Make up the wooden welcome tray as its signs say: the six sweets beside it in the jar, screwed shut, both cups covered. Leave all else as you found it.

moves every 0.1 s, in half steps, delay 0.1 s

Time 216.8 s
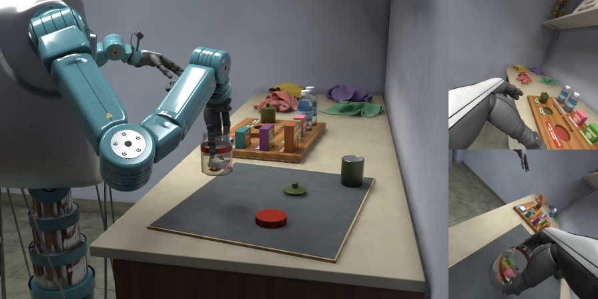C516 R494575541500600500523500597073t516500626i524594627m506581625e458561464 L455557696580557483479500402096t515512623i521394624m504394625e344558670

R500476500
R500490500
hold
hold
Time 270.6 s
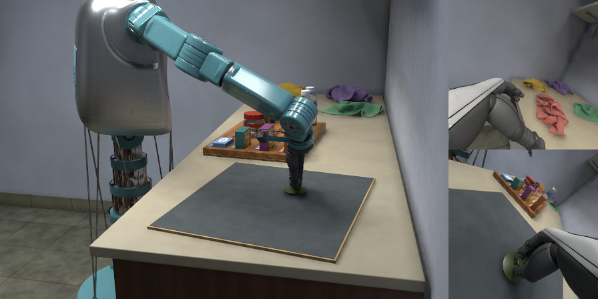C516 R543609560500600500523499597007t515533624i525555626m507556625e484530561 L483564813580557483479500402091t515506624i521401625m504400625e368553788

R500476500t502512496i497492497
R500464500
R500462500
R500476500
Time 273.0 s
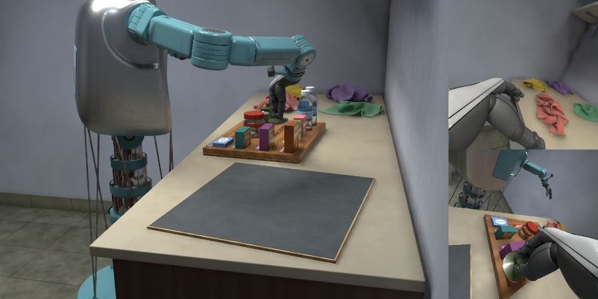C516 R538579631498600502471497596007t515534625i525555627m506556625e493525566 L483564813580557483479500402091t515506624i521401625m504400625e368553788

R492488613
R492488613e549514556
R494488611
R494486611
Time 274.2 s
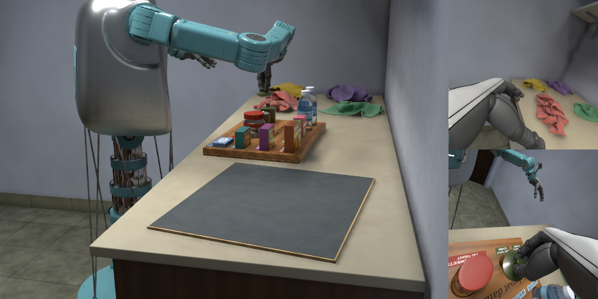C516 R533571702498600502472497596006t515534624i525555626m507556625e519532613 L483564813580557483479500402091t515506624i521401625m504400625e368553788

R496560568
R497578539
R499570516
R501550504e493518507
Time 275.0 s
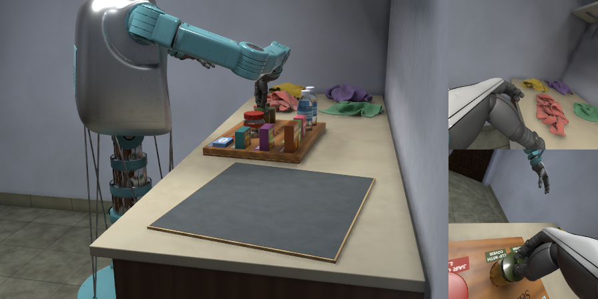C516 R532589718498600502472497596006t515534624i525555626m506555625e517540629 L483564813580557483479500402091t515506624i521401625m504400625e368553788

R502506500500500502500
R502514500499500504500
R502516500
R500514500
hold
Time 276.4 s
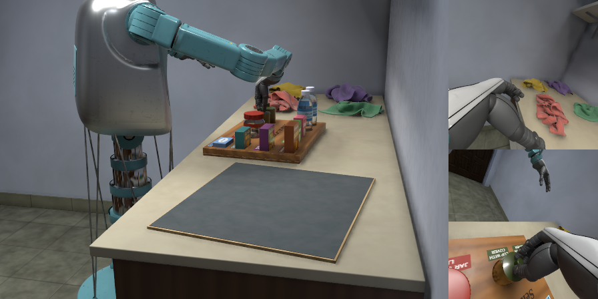C516 R532593718496600502472497596009t515532625i525557626m506557625e516541630 L483564813580557483479500402091t515506624i521401625m504400625e368553788

Rt500495500i500507500m500506500
Rt500494500i499511499m500508500
Rt500497500i499508499
Ri499503499m501503500
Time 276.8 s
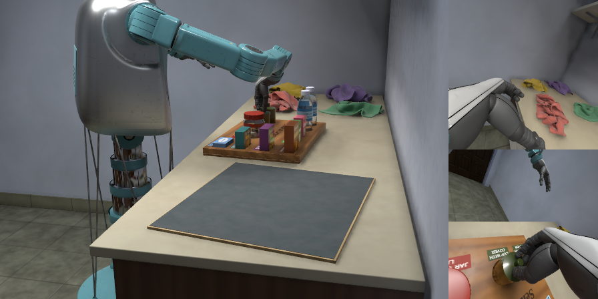C516 R532593718496600502472497596020t515528625i525563626m506563625e516541630 L483564813580557483479500402091t515506624i521401625m504400625e368553788

hold
hold
R500498500m500501500
R500484500
R500468498
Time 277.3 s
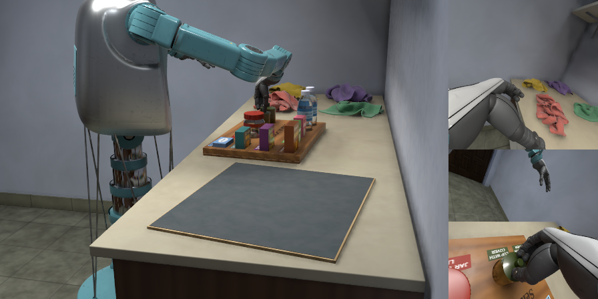C516 R532593718496600502472497596024t515527625i524566625m507566625e516541630 L483564813580557483479500402091t515506624i521401625m504400625e368553788

R499460482
R499458462t500498499i500503500m500503500
R498462433t500492499i500508500m500508500
R496468411t500487500i500513500m500513500
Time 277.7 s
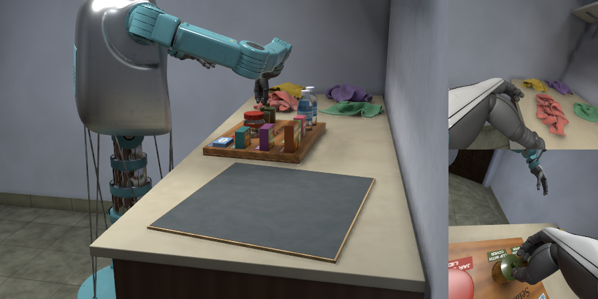C516 R532585714496600502472497596026t515527624i524567625m506567625e518538625 L483564813580557483479500402091t515506624i521401625m504400625e368553788

R496474397500500500500t500483500i500516500m500516500e492482402
R495476393t500482500i500517500m500517500
R495478395498500498500t500485500i500515500m500514500
R495480395i500509500m500509500
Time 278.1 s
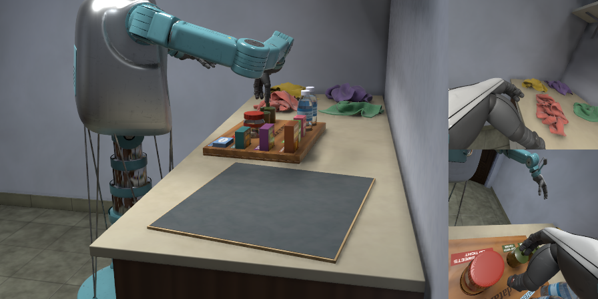C516 R532579694497600502472497596062t515509624i524585625m506585625e516535605 L483564813580557483479500402091t515506624i521401625m504400625e368553788

R497478395
R497478393
R495480395498500500500
R495478395498500498500
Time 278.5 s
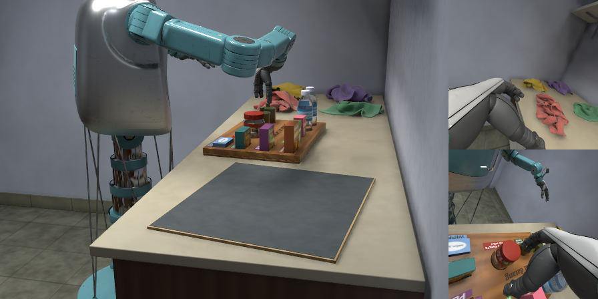C516 R531574672498600502472498596080t515500624i524594625m507594625e508532586 L483564813580557483479500402091t515506624i521401625m504400625e368553788

R495478395
R495480395e445462433
R497480395
R498478397498500498500
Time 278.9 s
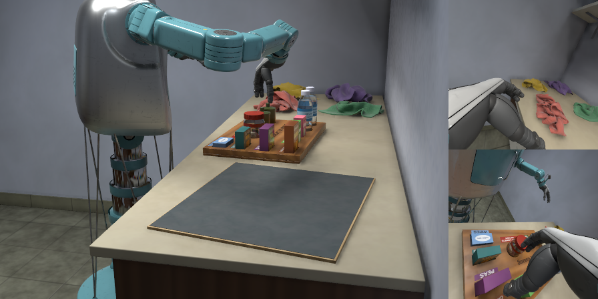C516 R530570649499600501472499596080t515499624i524594625m507594625e497525570 L483564813580557483479500402091t515506624i521401625m504400625e368553788

R496480401
R496482411
R498486431
R500490453500500500500
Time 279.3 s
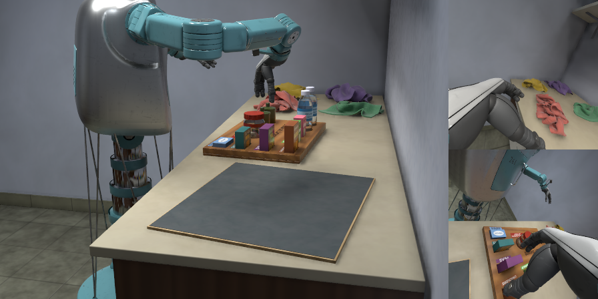C516 R529565628500600500472500596080t515499624i524594625m507594625e485518560 L483564813580557483479500402091t515506624i521401625m504400625e368553788

R500496478
hold
R500500500
hold
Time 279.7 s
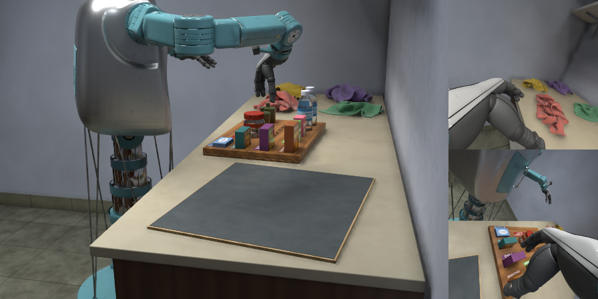C516 R529564622500600501472499596080t515499624i524594625m507594625e482516558 L483564813580557483479500402091t515506624i521401625m504400625e368553788

hold
hold
hold
hold
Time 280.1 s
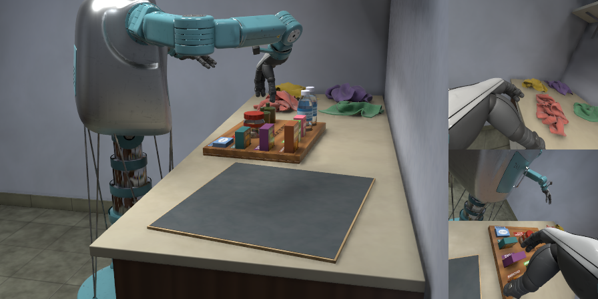C516 R529564622500600500472500596080t515499624i524594625m507594625e482516558 L483564813580557483479500402091t515506624i521401625m504400625e368553788

hold
hold
hold
hold
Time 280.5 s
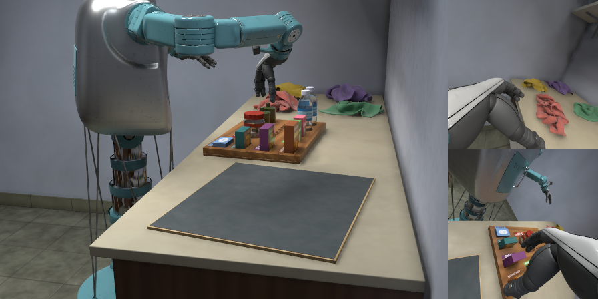C516 R529564622500600500472500596080t515499624i524594625m507594625e482516558 L483564813580557483479500402091t515506624i521401625m504400625e368553788

done
